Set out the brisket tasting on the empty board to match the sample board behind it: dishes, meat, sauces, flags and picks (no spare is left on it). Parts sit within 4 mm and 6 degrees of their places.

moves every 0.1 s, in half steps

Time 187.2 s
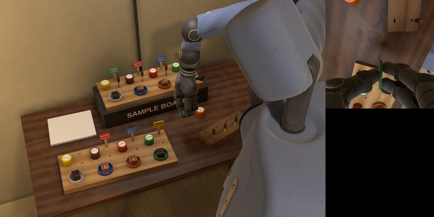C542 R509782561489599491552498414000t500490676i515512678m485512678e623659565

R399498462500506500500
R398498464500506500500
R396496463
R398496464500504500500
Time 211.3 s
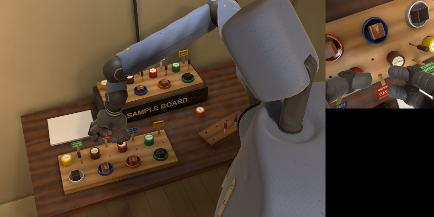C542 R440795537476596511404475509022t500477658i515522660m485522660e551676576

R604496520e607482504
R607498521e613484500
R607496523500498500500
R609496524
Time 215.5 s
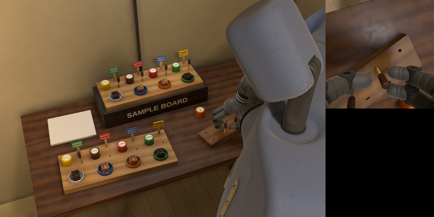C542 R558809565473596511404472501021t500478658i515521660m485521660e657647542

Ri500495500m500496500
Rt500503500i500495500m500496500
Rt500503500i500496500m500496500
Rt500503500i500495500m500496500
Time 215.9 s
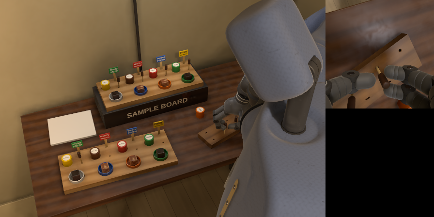C542 R558809565473596511404472501010t500483659i515515660m485516660e657647542

Rt500503500i500495500m500496500
Rt500504500i500495500m500496500
Rt500504500i500495500m500496500
Rt500504500i500496500m500496500
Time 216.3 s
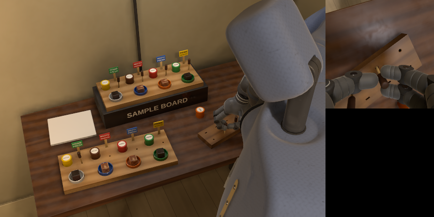C542 R558809565473596511404472501001t500487659i515510660m485512660e657647542

Rt500504500m500496500
Rt500499500i500501500m500501500
Rt500500499i500500499m500501500
Rt500501499i500498500m500499500
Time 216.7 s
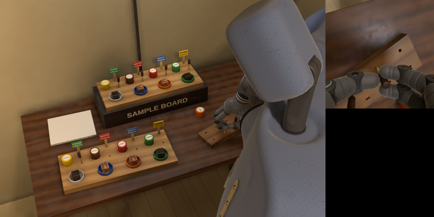C542 R558809565473596511404472501000t500488659i515508660m485511660e657647542

Ri500498500
hold
R499494497
R499478497
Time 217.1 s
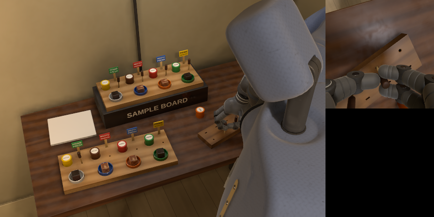C542 R558808565473596511404472501000t500489658i515507660m485510660e657647542

R497460497
R489448496501502498500
R477446493e504490495
R450458490498504499500e486506514
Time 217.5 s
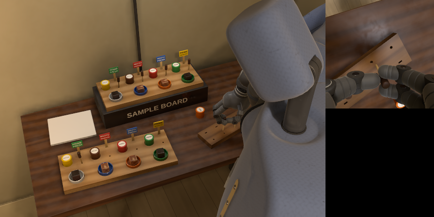C542 R556799564474596512404473502000t500489658i515507660m485510660e659643539

R425470485498504499500e463514537
R404478481e444524554
R394482480501504498500e433534560
R393484477e426536562
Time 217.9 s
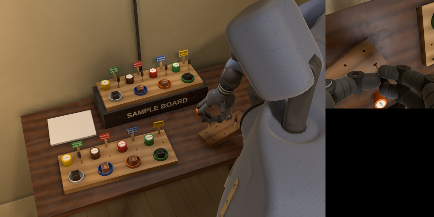C542 R538794561474596512404474505000t500489658i515507660m485509660e649647548

R391486476499504497500e419536563
R393488477e408538564
R394492475500504500500e408538557
R396490476500504500500e408540551
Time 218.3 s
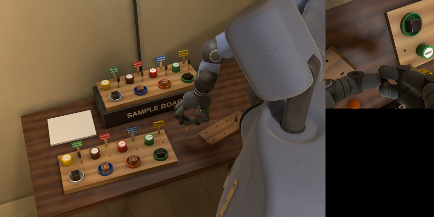C542 R515792556476596512404475508000t500489658i515507660m485509660e630655561

R394488475
R395490478501504498500
R397490478
R398490477500504500500
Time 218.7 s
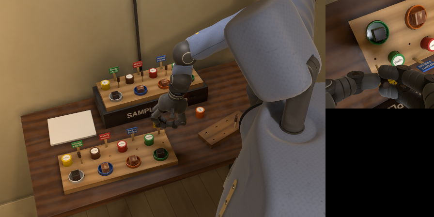C542 R492791551477596512404475511000t500489658i515507660m485509660e607663571

R397490474500504500500
R394490475500504500500
R398492477
R398496477501504498500e387524515
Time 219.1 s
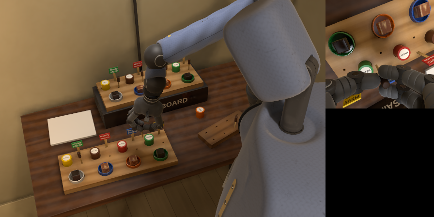C542 R469790546477597512404476513000t500489658i515507660m485509660e583670576

R396500476e382516511
R398508477500504500500e390520504
R401518478498504499500e394528497
R420532481e410526494
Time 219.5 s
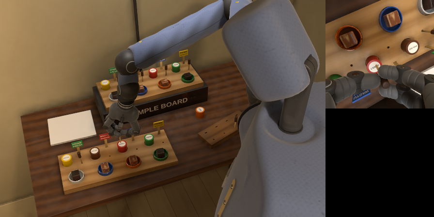C542 R447792541479597512404477516000t500489658i515507660m485509660e557675577

R434540484500504500500
R463540490
R486534493
R500520496499502502500
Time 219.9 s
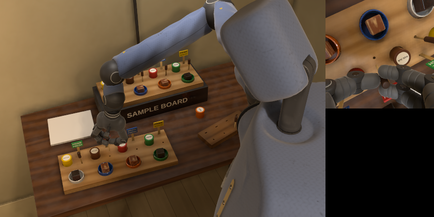C542 R437801539480597512404478518000t500489658i515507660m485509660e545680575

hold
hold
hold
hold
hold
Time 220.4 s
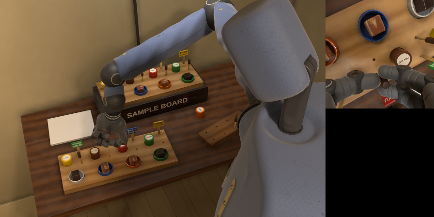C542 R437802539479597512404478519000t500489658i515507660m485509660e545680575

R505496498
hold
hold
hold
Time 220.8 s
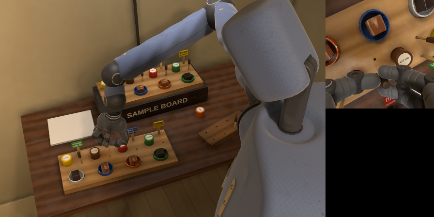C542 R437802539479597512404477519000t500489658i515507660m485509660e546680575

R502498494497500501500
R502500490495500502500
R502502488
R502506490
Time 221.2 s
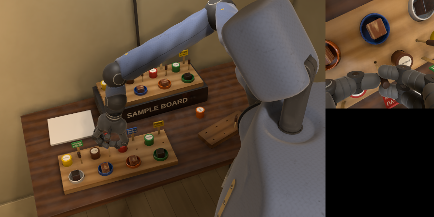C542 R437803537479597509405477520000t500489658i515507660m485509660e547680575

R502514494
R501520496
R501522498
R501520498
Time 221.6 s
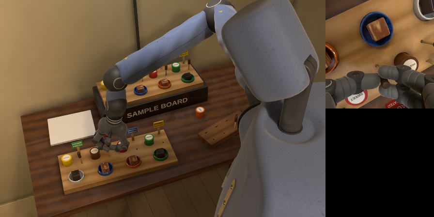C542 R437808537479597509405477520000t500489658i515507660m485509660e546682575

R501512496
hold
hold
hold
hold
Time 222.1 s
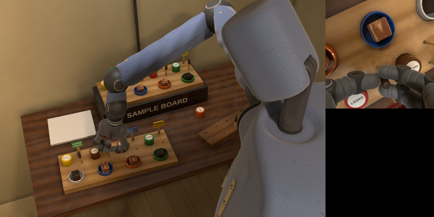C542 R438809537479597509405477520000t500490658i515507660m485509660e545683575

hold
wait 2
Rt500499500i500501500m500501500
R501498498t500495500i500507500m500505500
Rt500489500i500513500m500510500
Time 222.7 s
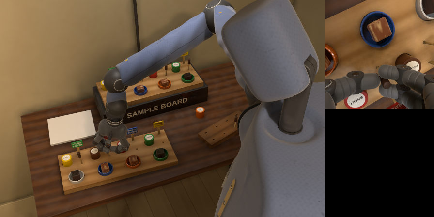C542 R437809537479597509405477520000t500488658i515508660m485511660e545683575

R500500500t500489500i500513500m500511500
R500502500i500512501m500510500
R501502498
R501500498i500502500m500502500
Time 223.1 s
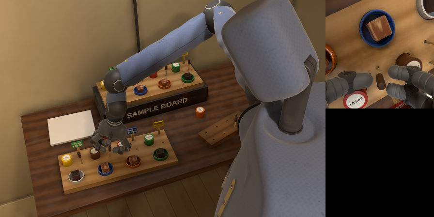C542 R437810538479597509405477520022t500478658i515522660m485522660e545684575

R501500498
Rm500499500
Ri500499500
hold
hold
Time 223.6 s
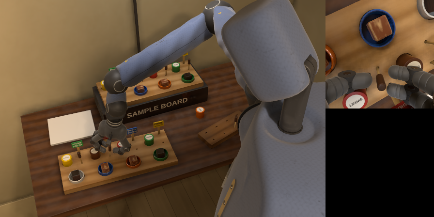C542 R437811538479597509405477520022t500477658i515522660m485522660e545684575

R501474498
R503452499
R509440499502498501500e518476504
R522442500e526474505
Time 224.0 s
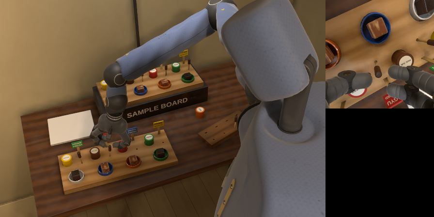C542 R438802538478597510405476519022t500477658i515522660m485522660e547681575

R548454509502496501500e557472508
R577468516
R598478524500496500500
R608486526500496500500
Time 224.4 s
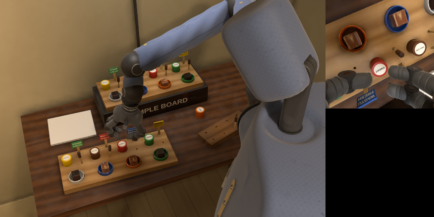C542 R455795543477597510404476516022t500477658i515522660m485522660e564675577

R612492525
R610496524502498501500
R610496526502496501500
R610496526
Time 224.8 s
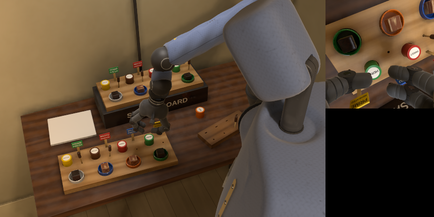C542 R479795549476597511404475513022t500477658i515522660m485522660e590669575

R610496524500496500500
R610498524502496501500
R612498527502496501500e615462460
R612498527e611466454
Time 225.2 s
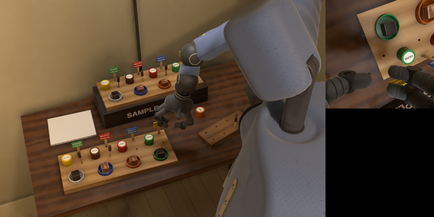C542 R503795556476596511404474510022t500477658i515522660m485522660e615660568

R610498524500498500500
R612498525500496500500
R612496527502496501500
R612496527502496501500e592458438
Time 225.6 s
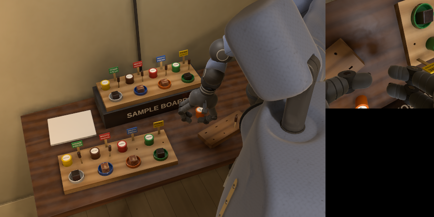C542 R527795562475596511404474508022t500477658i515522660m485522660e637651557

R610498526e583462439
R610498526502498501500e577464437
R612500527502496501500e570462439
R608500526e563468440
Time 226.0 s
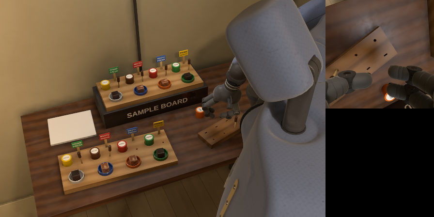C542 R551795569474596511404474505022t500477658i515522660m485522660e654643544

R602502525502498501500
R590506521502496501500
R567506515
R547508511500498500500
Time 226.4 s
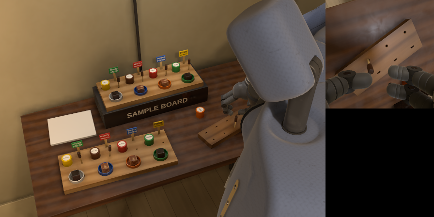C542 R568796574473596511404473503022t500477658i515522660m485522660e663637534

R521506506
hold
hold
hold
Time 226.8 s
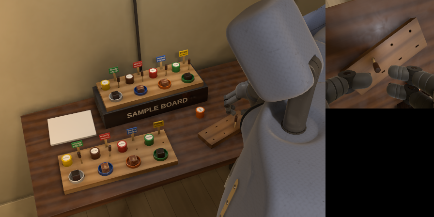C542 R570797574473596511404473502022t500477658i515522660m485522660e664636533

hold
hold
hold
R496498499
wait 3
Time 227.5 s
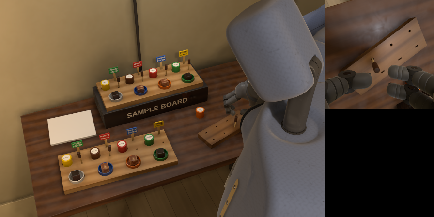C542 R570797574473596511404473502022t500477658i515522660m485522660e664636533

R501512498e497518507
R503528499
R500538500502498501500
R499540497
